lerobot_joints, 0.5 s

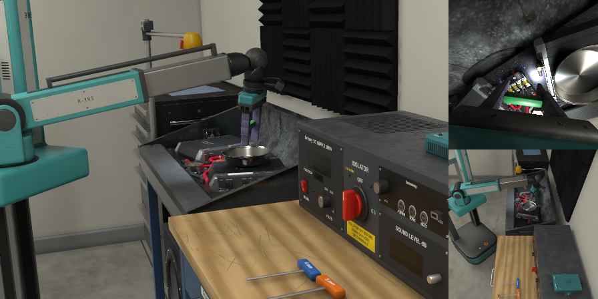R joints -49 97 244 10 -100 -134, 500 595 913, -16 7 -99, 9 -99 -8, 75. Torso joints 559. Camera 1457 -1221 1340, -49 84 -22, 87 49 -5
{"j1.pos": -49.5, "j2.pos": 97.4, "j3.pos": 244.0, "j4.pos": 9.6, "j5.pos": -100.0, "j6.pos": -134.4, "grip.pos": 59, "t1.pos": 558.8}

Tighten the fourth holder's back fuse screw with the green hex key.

{"j1.pos": -49.5, "j2.pos": 97.0, "j3.pos": 243.7, "j4.pos": 9.5, "j5.pos": -99.7, "j6.pos": -134.4, "grip.pos": 51, "t1.pos": 558.8}
